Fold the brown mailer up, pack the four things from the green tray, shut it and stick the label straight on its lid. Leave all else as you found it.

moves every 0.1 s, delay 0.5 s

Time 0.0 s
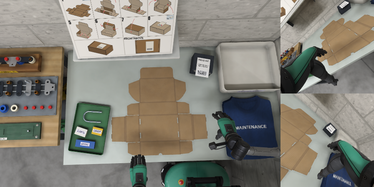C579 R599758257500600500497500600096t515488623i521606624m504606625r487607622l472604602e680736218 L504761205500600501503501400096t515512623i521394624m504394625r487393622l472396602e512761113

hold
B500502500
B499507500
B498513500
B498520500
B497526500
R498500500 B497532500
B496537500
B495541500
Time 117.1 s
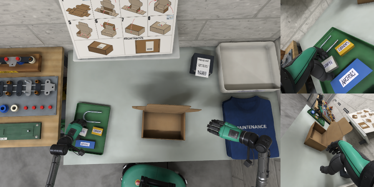C579 R599761250484597520407479531060t515509624i521584625m504585625r487585622l472587609e643764169 L416797252500600501469500405060t515491624i521415625m504416625r488416622l472414609e405730148

Li500505500m500504500r500505500l501505500
Lm500504500r500505500l501505500
Li500505500m500504500r500505500l500505500
Li500505500m500504500r500505500l500505500
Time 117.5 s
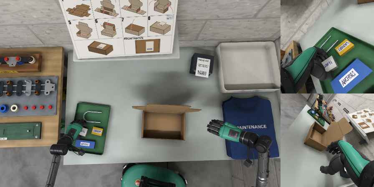C579 R599761251484597520407479531060t515509624i521584625m504585625r487585622l472587609e643764169 L416797252500600500469500405050t515485624i521419625m504422625r488422622l472421609e405730148

Li500505500m500504500r500505500l500505500
Li500505500m500504500r500505500l500505500
Li500505500m500504500r500500499l500505500
Li500506500m500499500r500499500l500505500
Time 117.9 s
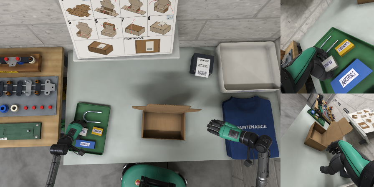C579 R599761251484597520407479531060t515509624i521584625m504585625r487585622l472587609e643763169 L416797252500600500469500405047t515487624i521422625m504427625r488428622l473427609e405730148

Li500506500l500505500
Li500506500l500505500
Lt499497500i500502500l500503500
Lt500491500i500504499m500502500r500501499l500495500
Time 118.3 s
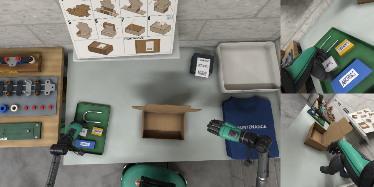C579 R599761251484597520407479531060t515509624i521584625m504585625r487585622l472587609e643763169 L416797252500600500469500405045t516488624i521426626m504431625r487433622l472433609e405730148

Lt500486499i500506498m500503499r500502499
Lt501484498i500508498m500504499
Li500509498
Lt501485498i500510498m500505499l500501500
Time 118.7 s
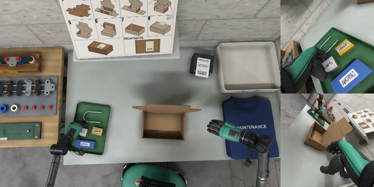C579 R599761251484597520407479531060t515509624i521584625m504585625r487585622l472587609e643763169 L416797252500600501469500405044t515488624i521430626m504430625r487431622l472440609e405730148

hold
hold
L500497499
L501491499
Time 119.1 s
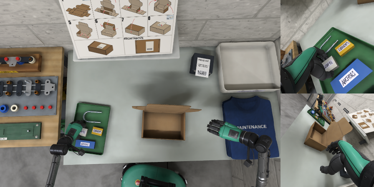C579 R599761251484597520407479531060t515509624i521584625m504585625r487585622l472587609e643764169 L416797252500600500469500405040t515485625i521430626m504430625r487432621l472434609e405730148

L504481501
L510473501
L521469501500499500500
L531470501500498500500
L538474502500498500500
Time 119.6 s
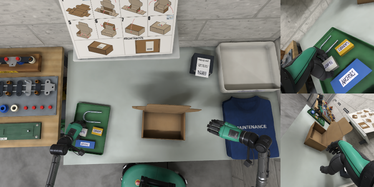C579 R599761251484597520407479531060t515509624i521584625m504585625r487585622l472587609e643764169 L416796252500600500469500405040t516485625i521430626m504431625r487432621l472435609e405730148

L543477502500497500500e499502509
L545481502500497500500
L546485503500497500500
L546490503
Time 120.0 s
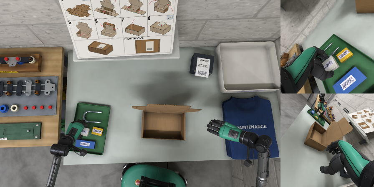C579 R599761251485597520407479531060t515509624i521584625m504585625r487585622l472587609e643763169 L423785252500600500470500405040t516485625i521430626m504431625r487432621l472435609e405729147

L545492502500498500500
L545492502500497500500
L546492502500497499500
L546493503500497499500
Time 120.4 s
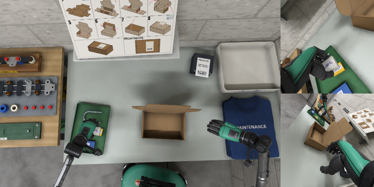C579 R599761251485597520407479531060t515509624i521584625m504585625r487585622l472587609e643763169 L442776254500600500474500403040t516485625i521430626m504431625r487432621l472435609e405729151

L547494503500498500500
L550496503501497500500
L553498503501497500500e524528555
L555500503500497500500e532525556
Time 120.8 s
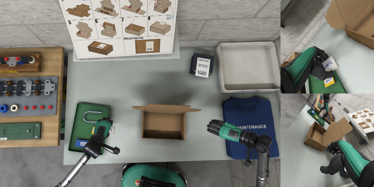C579 R599761251485597520407479531060t515509624i521584625m504585625r487585622l472587609e643763169 L462772255500600500478500403040t516485625i521430626m504431625r487432621l472435609e405732162

L555500503500497500500
L556501502500497500500
L556501502500497500500
L557501503500497500500
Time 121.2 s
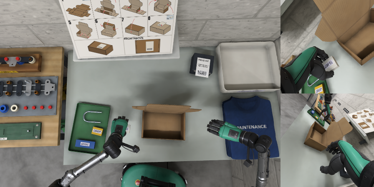C579 R599761251485597520407479531060t515509624i521584625m504585625r487585622l472587609e643763169 L483771256500600500482500402040t516485625i521430626m504431625r487432621l472435609e409742182

L557501503501497500500
L556502502501498500500e552500528
L556502502500498500500e552497523
L556501503500497499500e554497518
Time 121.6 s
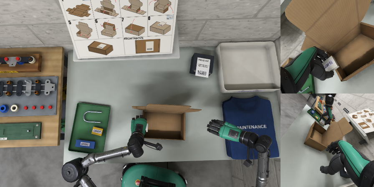C579 R599761251485597520407479531060t515509624i521584625m504585625r487585622l472587609e643763168 L507771258500600499487499401040t516485625i521430626m504431625r487432621l472435609e425752205

L552500502501497499500e551496512
L532500501
L510500500
hold
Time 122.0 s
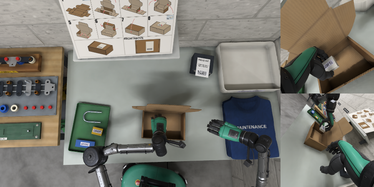C579 R599761251485597519407479531060t515509624i521584625m504585625r487585622l472587609e643763169 L532772259500600500491500400040t516485625i521430626m504431625r487432621l472435609e448755221

hold
hold
hold
L501499499
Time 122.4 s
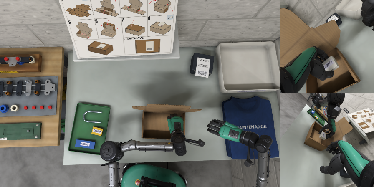C579 R599761251484597520407479531060t515509624i521584625m504585625r487585622l472587609e643763168 L550773261500600500494500400040t516485625i521430626m504431625r487432621l472435609e468754226

hold
hold
hold
L500517500500499500500
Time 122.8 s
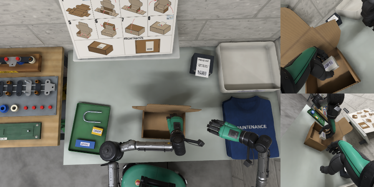C579 R599761251484597520407479531060t515509624i521584625m504585625r487585622l472587609e643763168 L549773261500600500494500400040t516485625i521430626m504431625r487432621l472435609e468754226

L501536499
L501545499
L501542499
L500533499e495512496
L500522499
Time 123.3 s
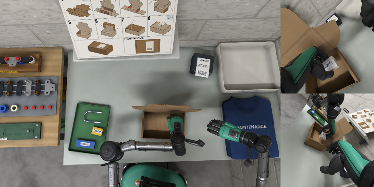C579 R599761251484597520407479531060t515509624i521584625m504585625r487585622l472587609e643763168 L550773260500600500494500400040t516485625i521430626m504431625r487432621l472435609e468754226

L500513500
L500507500t499488499i500507499m500504499r500501500
Lt500496500i500503500m500501500r500501500
L500500499t500501500i500499500m500499500r500499500l500499500
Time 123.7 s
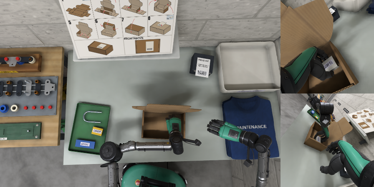C579 R599761251484597519407479531060t515509624i521584625m504585625r487585622l472587609e643763168 L550790260500600500495500400040t516485625i521430626m504431625r487432621l472435609e466762224

Lt500501500i500499500m500499500l500498500
Lt500501500i500498500m500498500r500497500l500497500
Lt500502500i500498500m500497500r500497500l500497500
Lt500505500i500493500m500493500r500492500l500493500
